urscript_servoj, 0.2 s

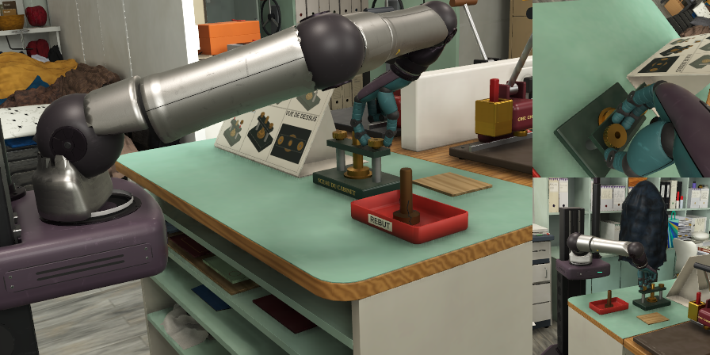R joints 26 75 81 56 -36 89 -87, 614 119 109, 2 -1 -100, -43 90 -1, 31, tips 15 24 125, 24 70 125, 7 71 126, -10 40 66, -21 39 60. Torso joints 620. Camera -53 -908 382, 38 89 -27, 91 -41 -7
servoj([0.4487, 1.3023, 1.4216, 0.9734, -0.6359, 1.5459, -1.5100])
rq_move(172)
set_thumb([0.015, 0.024, 0.125])
set_index([0.024, 0.070, 0.125])
set_middle([0.007, 0.071, 0.126])
set_ring([-0.010, 0.040, 0.066])
set_little([-0.021, 0.039, 0.060])
set_torso([0.620])

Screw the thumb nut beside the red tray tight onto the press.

servoj([0.4110, 1.3212, 1.4252, 0.9105, -0.6388, 1.6320, -1.5894])
set_middle([0.007, 0.070, 0.126])
set_ring([-0.010, 0.040, 0.065])
